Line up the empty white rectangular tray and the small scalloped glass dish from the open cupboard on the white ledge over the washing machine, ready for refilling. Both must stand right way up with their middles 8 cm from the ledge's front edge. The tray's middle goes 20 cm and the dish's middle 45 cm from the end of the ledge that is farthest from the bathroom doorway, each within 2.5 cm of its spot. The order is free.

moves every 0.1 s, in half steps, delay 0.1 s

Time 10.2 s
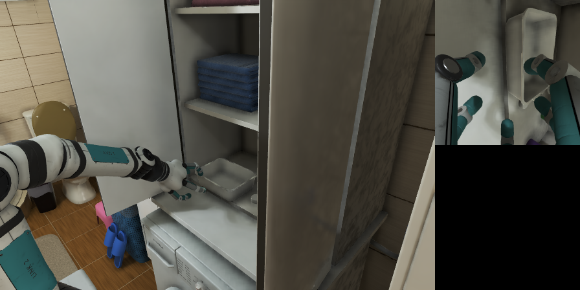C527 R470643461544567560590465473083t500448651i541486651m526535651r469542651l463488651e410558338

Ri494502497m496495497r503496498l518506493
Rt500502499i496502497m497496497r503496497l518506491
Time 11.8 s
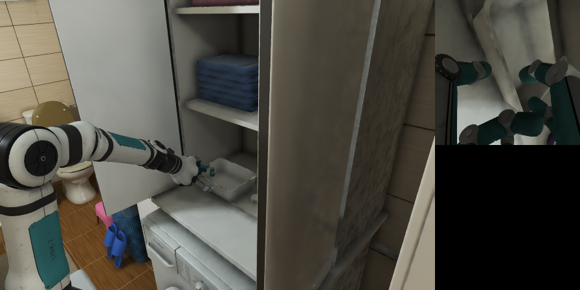C527 R481647474553568551581477446064t500457646i533490646m520528646r475534647l521507599e417558357

R500504500
R506510513499500503500
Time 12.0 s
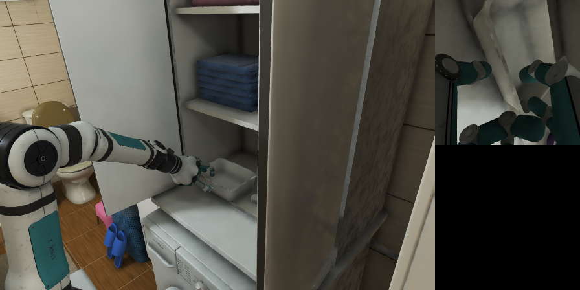C527 R481647474553568551581477446064t500457646i533490646m520528646r475534647l520507596e417558357

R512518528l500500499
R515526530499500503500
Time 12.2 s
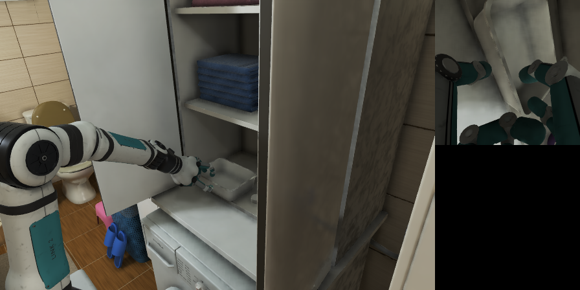C527 R481648475552569550581478446064t500457646i533490646m520528646r475534647l520507593e418558359

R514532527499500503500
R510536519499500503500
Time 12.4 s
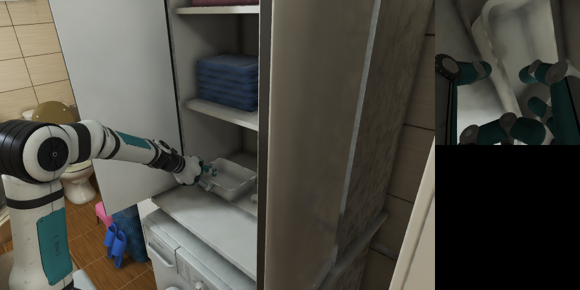C527 R483651479552570550581478446064t500457646i533490646m520528646r475534647l520507593e420559363

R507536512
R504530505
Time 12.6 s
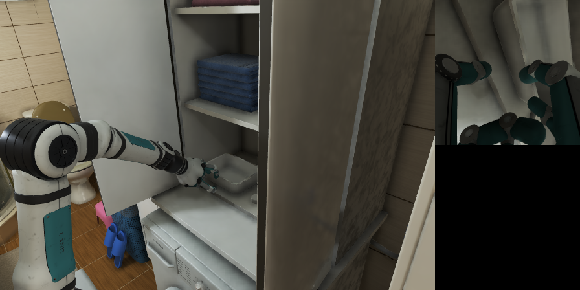C527 R484655481551570549582479446064t500457646i533490646m520528646r475534647l520507593e421560367

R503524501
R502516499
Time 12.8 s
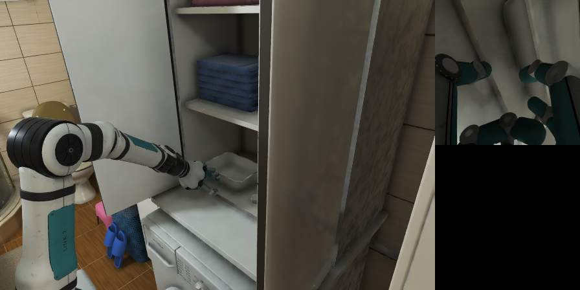C527 R485658482551570549582479446064t500457646i533490646m520528646r475534647l520507593e422561370

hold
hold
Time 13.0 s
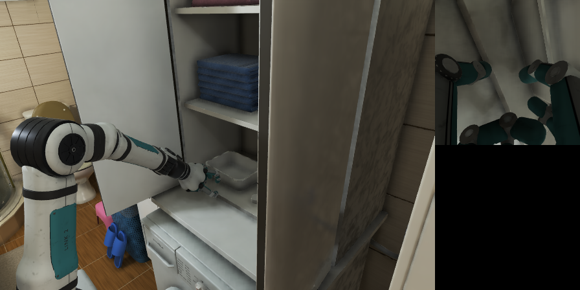C527 R485660482551570549582479446064t500457646i533490646m520528646r475534647l520507593e423561371

R505486507
R513472514
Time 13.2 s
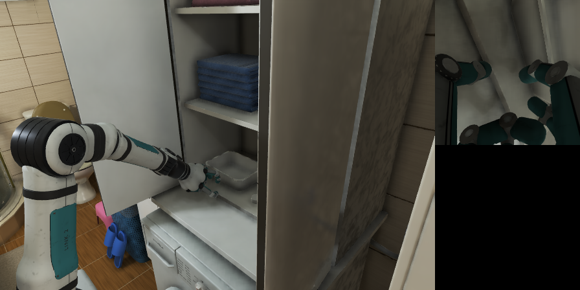C527 R485660482551570549582479446064t500457646i533490646m520528646r475534647l520507593e423561371

R518464523
R522466532
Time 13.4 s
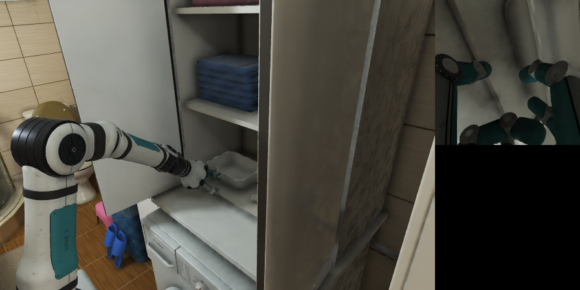C527 R486657484551570549582479446064t500457646i533490646m520528646r475534647l520507593e423561371

R527476538498502501500
R528488540497504499500
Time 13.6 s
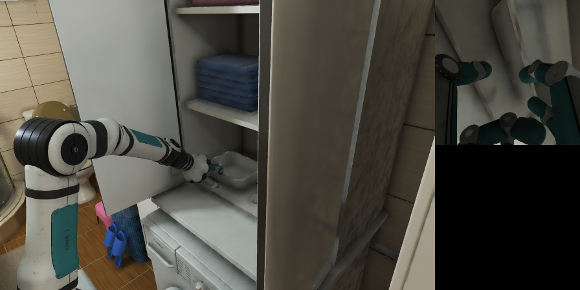C527 R489653487551570549582479446064t500457646i533490646m520528646r475534647l520507593e424562372

R525504537499504498500
R522518530
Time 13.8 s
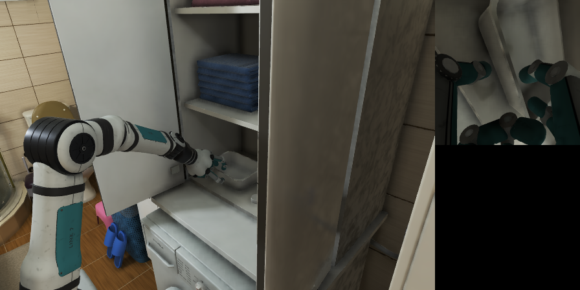C527 R492651492552571548581478445064t500457646i533490646m520528646r475534647l520507593e426564376

R516528517502502499500
R508532508
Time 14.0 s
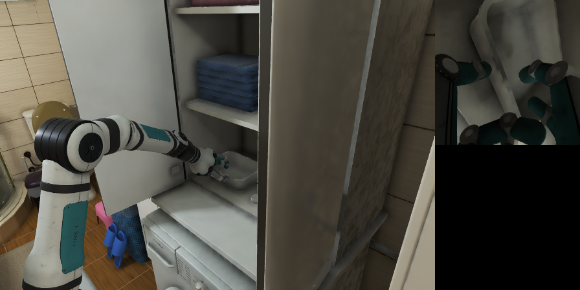C527 R494653496552571547580478445064t500457646i533490646m520528646r475534647l520507593e427566381

R503528503
R503524501
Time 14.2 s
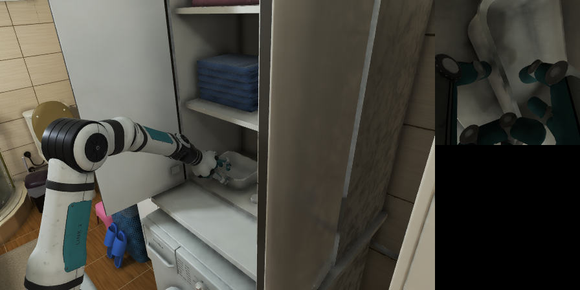C527 R495657497553571547580478444064t500457646i533490646m520528646r475534647l520507593e428567383

hold
R501506497
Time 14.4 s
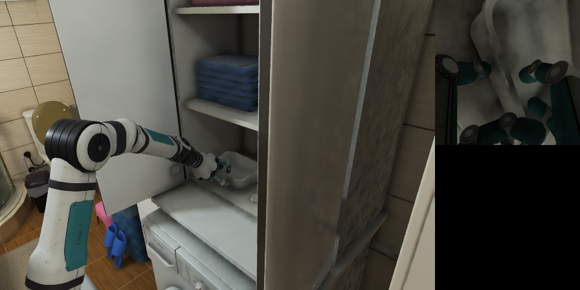C527 R495659497553571547580478444064t500457646i533490646m520528646r475534647l520507593e429567384

hold
hold
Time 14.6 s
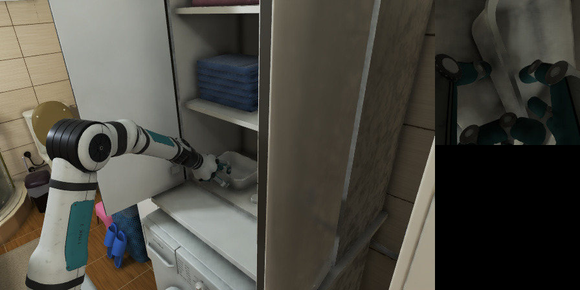C527 R496660497553571547580478444064t500457646i533490646m520528646r475534647l520507593e429568384

Rt500511500i490503500m494492501r507491500
Rt500514501i492502502m495493502r507491501
Rt500512500i492502501m495493501r507491500
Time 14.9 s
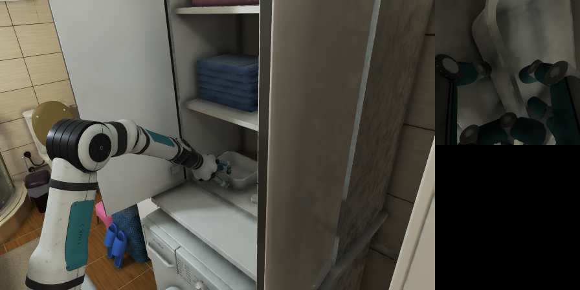C527 R496660497553571547580478444061t500459646i532490647m519527647r476533647l520507593e429568384

Rt500506500i492503501m494492500r504494500
Ri490503499m494491499
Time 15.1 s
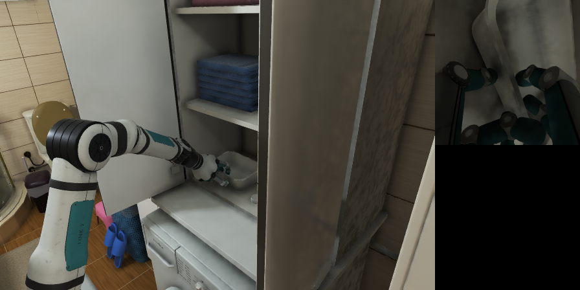C527 R496660497553571547580478444044t500469647i526491648m516522648r481527647l520507593e429568384

Ri491503499
hold
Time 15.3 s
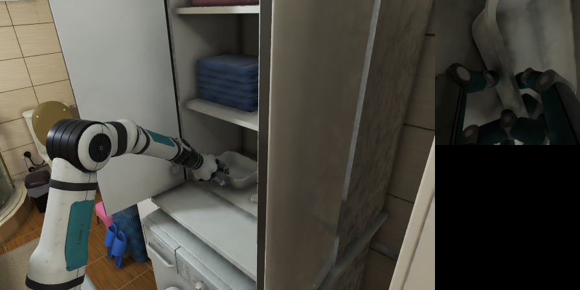C527 R496660497553571547580478444037t500471647i522493648m513517648r482524647l520507593e429568384

Rm498498499
Ri497501499m497497498
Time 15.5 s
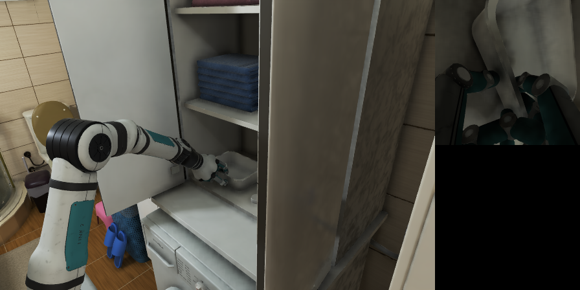C527 R496660497553571547580478444034t500471647i517495647m511514648r482523647l520507593e429568384

Rt500501499i495501498m496497497
Rt500502499i494501497m496496496
Rt500503498i494501496m495495495r502499499
R499498498t500504498i494501496r504500499
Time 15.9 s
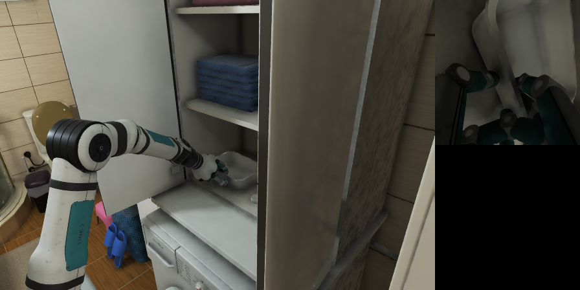C527 R496660497553571547580478444034t500471646i516495647m510514647r482523647l520507593e429568384

R499494498t500505497i494501496r505500498
R498486494500500500500
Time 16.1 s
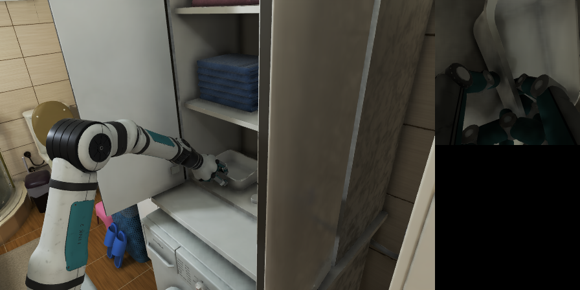C527 R496660497553571547580478444032t500473646i515495646m509513645r482523647l520507593e429568384

R493478490
R488474483499500503500
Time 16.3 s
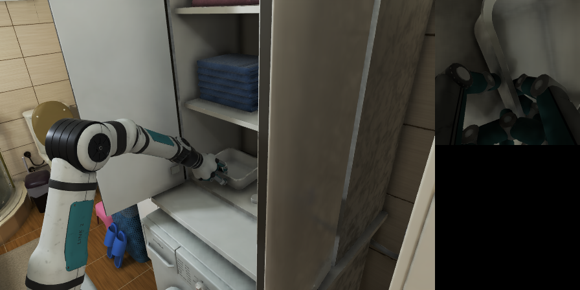C527 R495658497553571547580478444030t500474644i514495645m508513645r482522646l520507593e429567384

R480476474495500504500
R474480463494500507500
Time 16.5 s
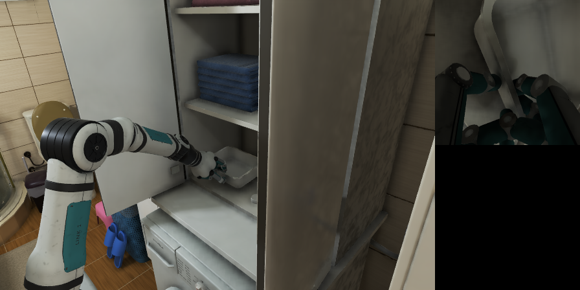C527 R494656495552572547580478444030t500475644i514495645m508513645r483522646l520507593e428566381

R473486462494500507500
R479492466494500507500
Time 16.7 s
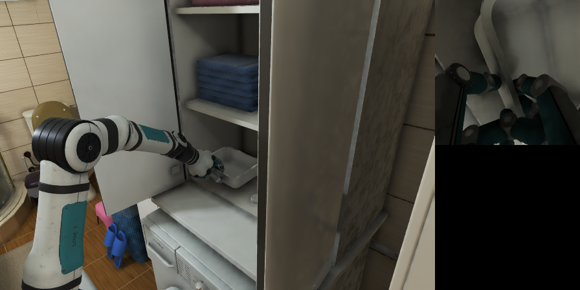C527 R491653492550574545581479445030t500475644i514495645m508513645r483522646l520507593e426564378

R487498480
hold
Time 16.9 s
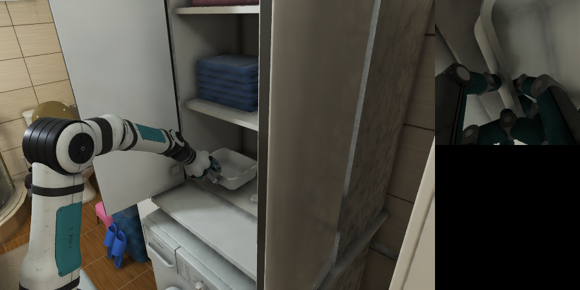C527 R488652488548576543581480445030t500475644i514495645m508513645r483522646l520507593e425563374

hold
hold
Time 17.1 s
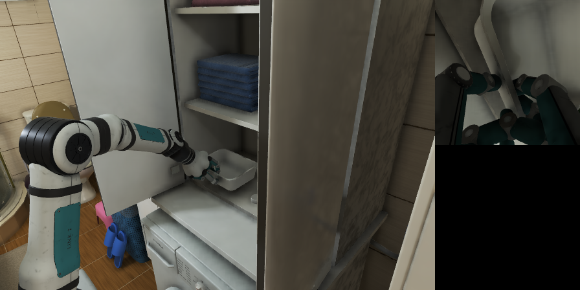C527 R488652487548577543581480445030t500475644i514495645m508513645r483522646l520507593e424563374

R488502481
R474504465
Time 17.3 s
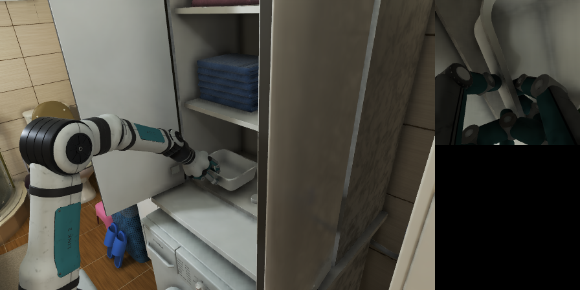C527 R488652487548577543581480445030t500475644i514495645m508513645r483522646l520507593e424563374

R465502454
R460504447500498500500
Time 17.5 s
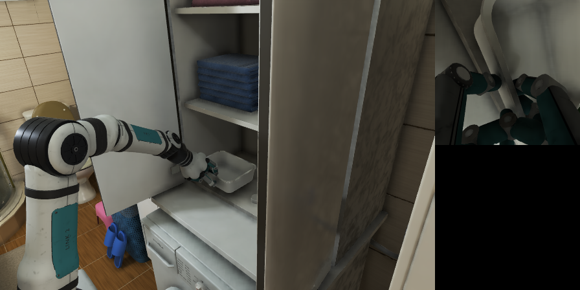C527 R485653484548577543581480445030t500475644i514495645m509513645r483522646l520507593e423561371

R454506439
R450508434500498500500
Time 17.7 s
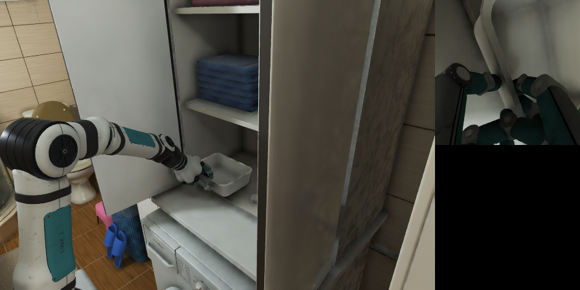C527 R481653478548577543582480446030t500475644i514495645m508513645r483522646l520507593e420560365

R450508434500498500500
R453508435501498502500
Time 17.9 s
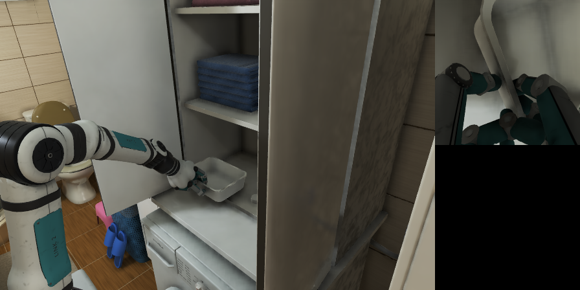C527 R475654471547576544582480447030t500475644i514495645m509513645r483522646l520507593e417558358

R455510441499498503500
R459512446498498501500
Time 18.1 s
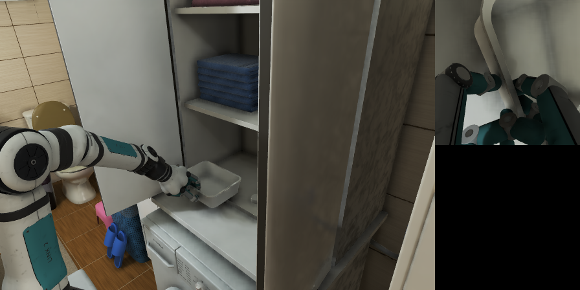C527 R470655464547577544583480447030t500475644i514495645m508513645r483522646l520507593e415558351

R464512452498498501500
R469514459499498503500
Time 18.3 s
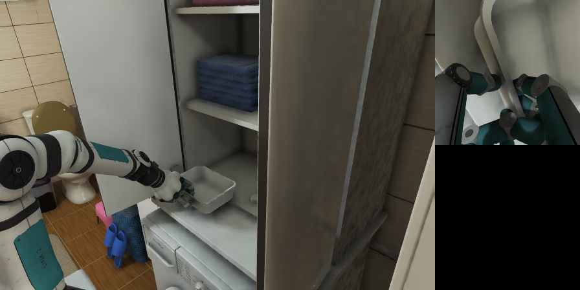C527 R465656458546577544583480448030t500475644i514495645m509513645r483522646l520507593e413557345

R482518468497498503500
R494520481497498503500
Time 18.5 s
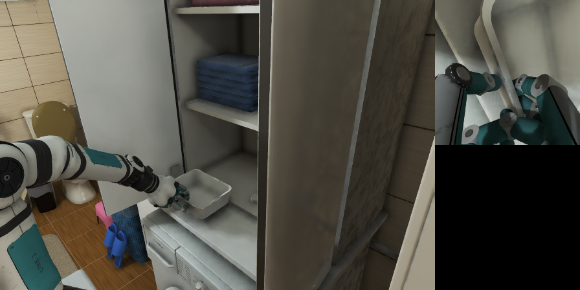C527 R461657454545577545584481449030t500475644i514495645m509513645r483522646l520507593e412558340

R507520497499498503500
R513522505
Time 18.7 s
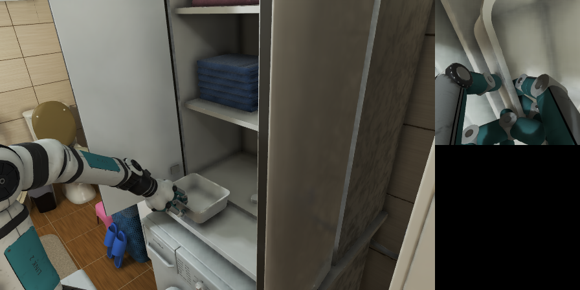C527 R460659451544578544584481450030t500475644i514495645m508513645r483522646l520507593e412558339

R511522506
R505518502
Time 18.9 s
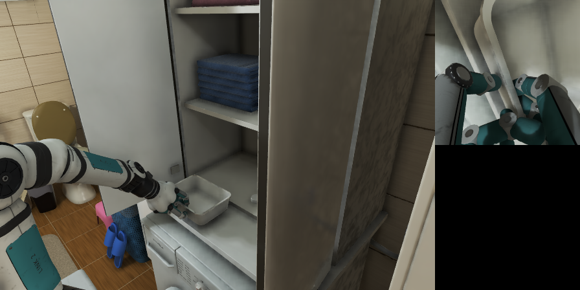C527 R462661452543579544585482450030t500475644i514495645m508513645r483522646l520507593e412558342

R502510499500500500500
hold
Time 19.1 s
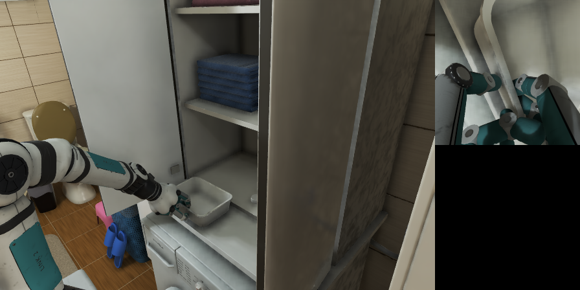C527 R462663452543579544585482450030t500475644i514495645m508513645r483522646l520507593e413557344

hold
Rt500488501i508497500m505507500r493509500
Rt500480501
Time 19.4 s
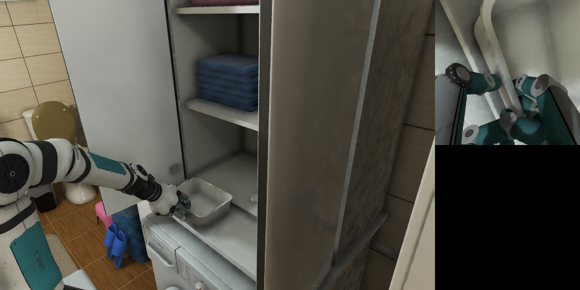C527 R463664452543579544585482450030t500475644i514495645m508513645r483522646l520507593e413557344

Rt500482500i508497500r494508499
Rt500477500i507498501m504505501r493511500
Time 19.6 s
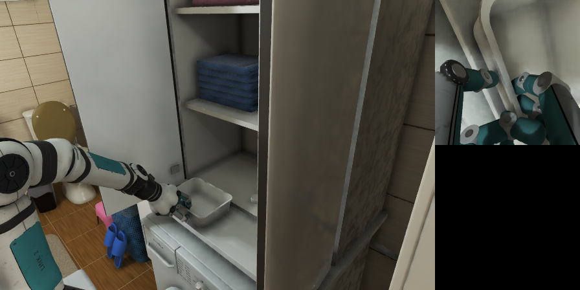C527 R463664452543579544585482450043t500465645i518494645m511516645r479528646l520507593e413557344

Rt500485501i502500501m501501501r492513501
Rt500491502i500501501m500499501r491513501
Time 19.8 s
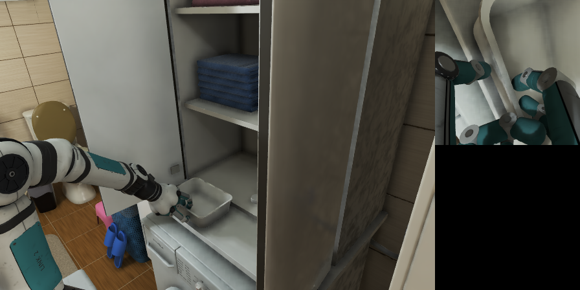C527 R463664452543579544585482450057t500454644i522492645m513519645r476532645l520507593e413557344

Ri498501501
hold
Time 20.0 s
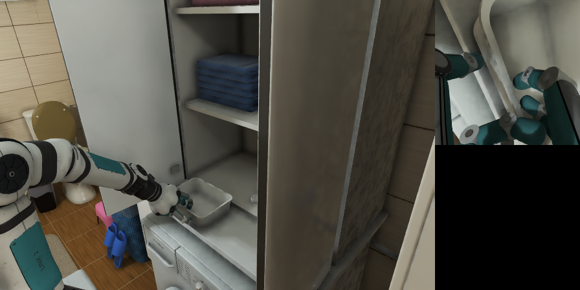C527 R463664452543579544585482450070t500444646i523492646m514520646r471540646l520507593e413557344

hold
R497476497
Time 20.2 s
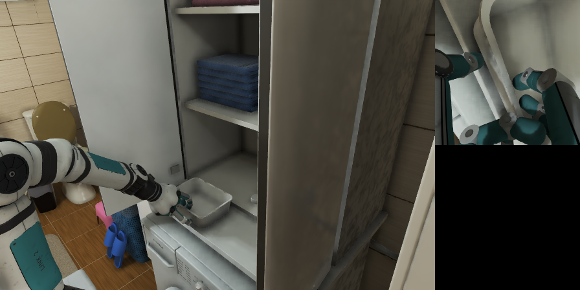C527 R463664452543579544585482450072t500445646i522493646m513519646r468544646l520507593e413557344

R496450495m500500501
R501434497500498500500r500500501
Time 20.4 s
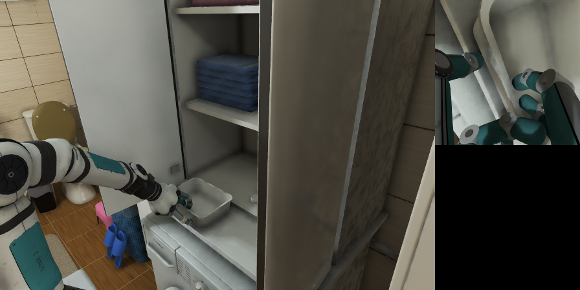C527 R462662452543579544585481450072t500445646i522493646m513518646r467544646l520507593e412558342

R514432507500496500500
R542450528501492497500
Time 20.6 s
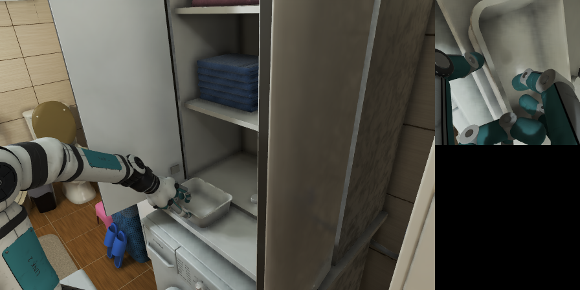C527 R462654452543579544585481451073t500445646i522493646m514519647r467544646l520507593e411558337

R571472548502490495500
R589488555504486494500
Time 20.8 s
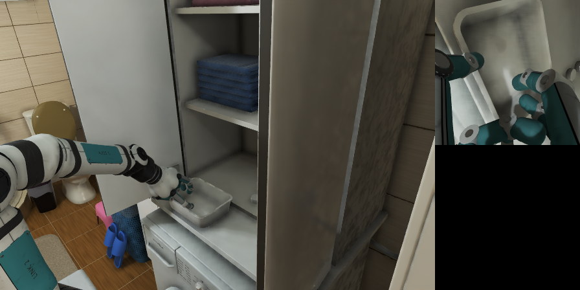C527 R466648455542578546586481453073t500445646i522493646m513519647r467544647l520507593e411558338

R594494553508482492500
R595500549509482490500
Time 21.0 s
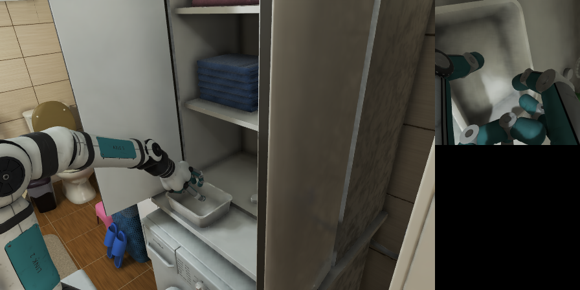C527 R476646461541577549588480458073t500445646i522493646m513519647r467544647l520507593e413557345

R593504545507484491500
R585506540508484492500
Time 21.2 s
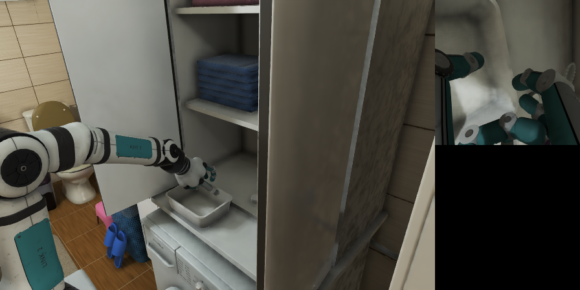C527 R486646467540574554590478463073t500445646i522493646m513519647r467544647l520507593e417558352

R577508537508486492500
R573508534508488492500
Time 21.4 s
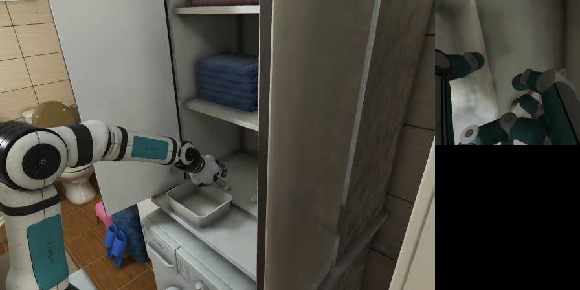C527 R495646472538572558592477468073t500445646i522493646m513519647r467544647l520507593e421559358

R570510531508488492500
R567510530508488492500
